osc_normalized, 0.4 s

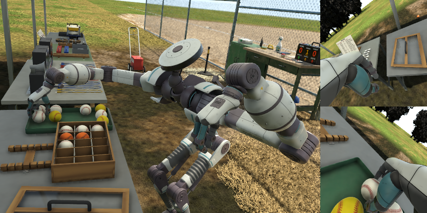R 786 -500 59, 0 0 -100, 100 7 0, 50, tips 21 10 153, 21 105 155, 9 54 92. L 534 594 340, 0 1 -100, -99 -13 0, 15, tips 21 -40 154, 34 -75 155, 9 -75 155. Base. Camera 1147 1117 756, -58 -73 -36, -80 59 10

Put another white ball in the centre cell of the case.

[0.000, 0.000, 0.000, 0.000, 0.000, 0.000, 0.30, 0.004, 0.027, 0.000, 0.003, -0.035, 0.000, 0.000, 0.000, 0.000, 0.000, 0.000, 0.000, 0.000, 0.000, 0.000, 0.75, 0.000, 0.000, 0.000, 0.000, 0.000, 0.000, 0.000, 0.000, 0.000, 0.000, 0.000, 0.000]
